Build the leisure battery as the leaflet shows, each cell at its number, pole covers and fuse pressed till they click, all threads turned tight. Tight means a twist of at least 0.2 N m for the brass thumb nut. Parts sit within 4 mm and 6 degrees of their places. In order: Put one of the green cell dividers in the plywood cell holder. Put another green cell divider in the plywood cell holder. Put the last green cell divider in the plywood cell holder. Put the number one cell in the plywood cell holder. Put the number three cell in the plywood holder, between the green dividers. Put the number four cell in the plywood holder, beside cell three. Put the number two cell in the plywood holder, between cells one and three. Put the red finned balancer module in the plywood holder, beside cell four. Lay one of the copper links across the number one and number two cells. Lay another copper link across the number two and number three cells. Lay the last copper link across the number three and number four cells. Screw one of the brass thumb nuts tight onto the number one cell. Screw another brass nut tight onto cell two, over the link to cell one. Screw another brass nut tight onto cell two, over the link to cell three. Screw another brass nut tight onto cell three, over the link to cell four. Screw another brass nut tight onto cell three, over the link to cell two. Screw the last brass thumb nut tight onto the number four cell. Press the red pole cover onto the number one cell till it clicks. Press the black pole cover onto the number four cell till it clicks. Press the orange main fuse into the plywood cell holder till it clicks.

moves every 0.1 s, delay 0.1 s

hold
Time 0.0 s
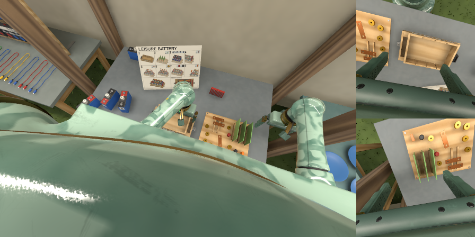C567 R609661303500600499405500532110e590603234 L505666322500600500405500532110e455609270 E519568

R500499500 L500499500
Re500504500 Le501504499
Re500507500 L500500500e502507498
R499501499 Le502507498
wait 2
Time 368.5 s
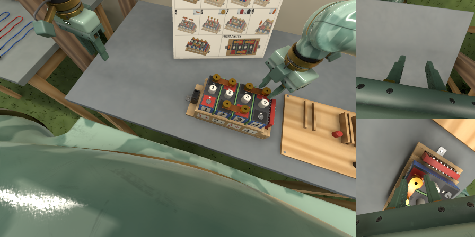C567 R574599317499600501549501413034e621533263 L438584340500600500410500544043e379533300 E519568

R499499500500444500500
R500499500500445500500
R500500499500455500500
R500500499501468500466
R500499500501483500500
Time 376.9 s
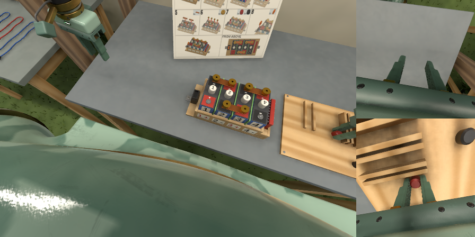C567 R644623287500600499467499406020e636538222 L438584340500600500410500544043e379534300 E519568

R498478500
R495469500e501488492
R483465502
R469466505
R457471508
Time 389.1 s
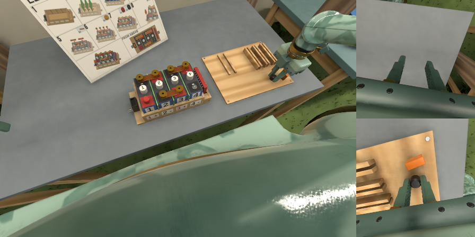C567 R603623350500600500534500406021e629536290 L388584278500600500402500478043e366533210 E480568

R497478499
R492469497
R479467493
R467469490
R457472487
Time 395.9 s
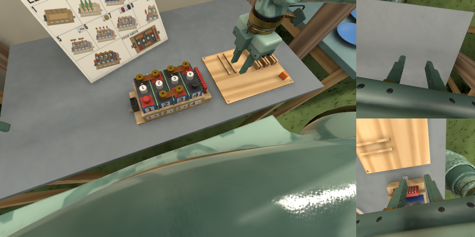C567 R552588334500600500540500408037e617528308 L388584278500600500402500478043e366533210 E480568

R555509515500496500500
R555511516500496500500
R554512516501497499500
R553513515501497499503
R553514515500497499500
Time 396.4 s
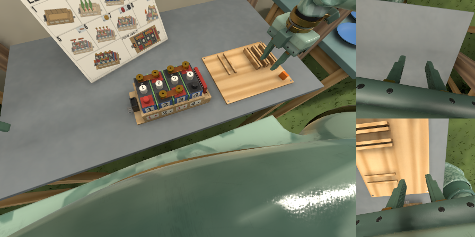C567 R581594342499600500546501411044e629533290 L388584278500600500402500478043e366533210 E480568

R553516515500497499500
R553516515500497499500e503505488
R548517513e501505493
R541519511501498500500e500503498
R529518508501498499503e499500501
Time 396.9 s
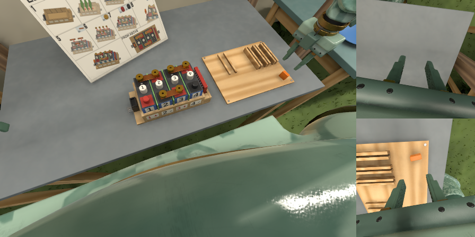C567 R608602349500600499550500413044e632535282 L388583278500600500402500478043e366533209 E480568

R515515504e498501502
R505509503
R501504501
R500501500500500500500
hold
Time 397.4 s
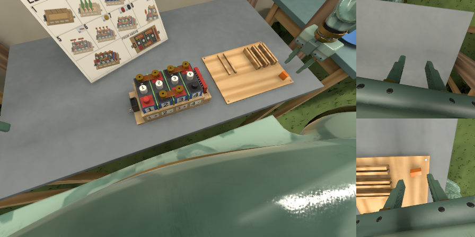C567 R614608351500600500551500414047e632536283 L388584278500600500402500478043e366533210 E480568

hold
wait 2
R500504499500501500500
R500509499500502500500
R500516499500502500500
R499521499500502500500
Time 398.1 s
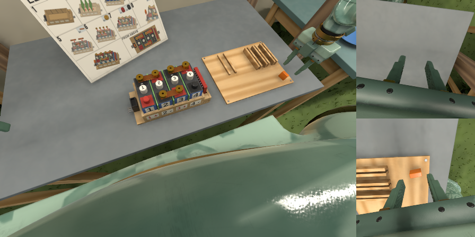C567 R614611351500600500550500413047e631536284 L388584278500600500402500478043e366533210 E480568

R499521499
R500517500
R500511500
R500506500
hold
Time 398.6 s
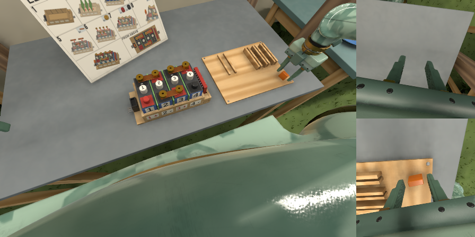C567 R613620351500600500549500413047e630536287 L388584278500600500402500478043e366533210 E480568

hold
R500500499500501500460
R500500499500501500460
R500500500500500500460
R500500500500500500490
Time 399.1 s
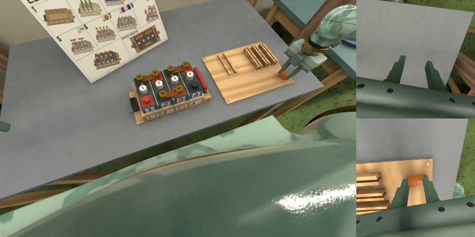C567 R613621351500600500548500412029e630536287 L388584278500600500402500478043e366533210 E480568

R500500500500500500490
R500500499500500500490
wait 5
R501494500
R500487500500499500500
R496475499500497500500
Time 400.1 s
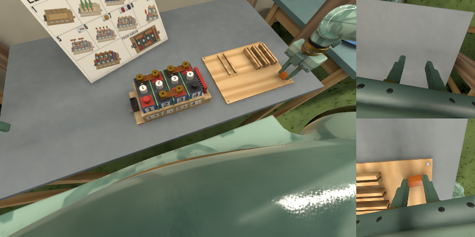C567 R614620351500600500548500412029e630536287 L388584278500600500402500478043e366533210 E480568

R490466497500494500500
R476464494500487500500
R463466491500480500500
R453468490500475500500
R448471488499471500500
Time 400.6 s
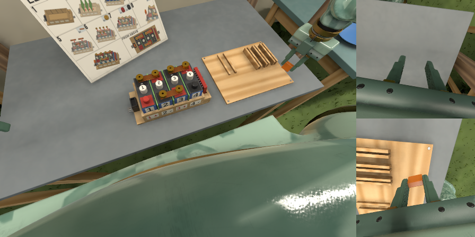C567 R604604349500600501564500423029e632535283 L388584278500600500402500478043e366533210 E480568

R445475487499469500500
R443479486499468501500
R441481486499468501500
R441481486499468500500e483490534
R441481486500467500500e479486536
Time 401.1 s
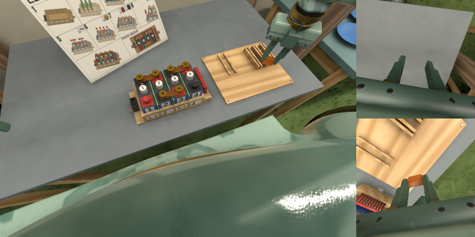C567 R575591343500600500595500468029e628533293 L388584278500600500402500478043e366533210 E480568

R442482486500467501500e475484537
R442483486499468501500e470483538
R442484487499468500500
R440485486500467500500
R440487485500467501500
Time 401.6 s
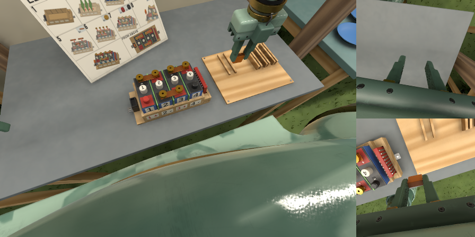C567 R544581336501600501596499527029e612524313 L388584278500600500402500478043e366533210 E480568

R440489485499467501500
R440492486499467501500
R439495486499467501500
R438498485500466501500
R439502486500466501500
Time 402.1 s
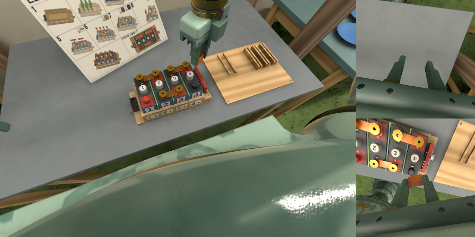C567 R512576328501600500563499578029e584519330 L388584278500600500402500478043e366533210 E480568

R439505486500466501500
R440510486500467501500
R442515486500468501500e441518501
R445525487500470501500
R450533488500473501500
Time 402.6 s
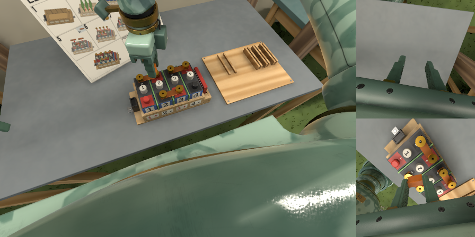C567 R480580321501600501506499600029e551525335 L388584278500600500402500478043e366533210 E480568

R458538490500477501500
R466539492500481501500
R478537495500488501500
R489533497500494501500
R496524498
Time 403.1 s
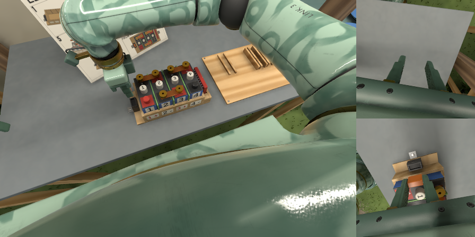C567 R460599317501600500469500595029e531542330 L388584278500600500402500478043e366533210 E480568

R499515500
R500507500
hold
hold
hold
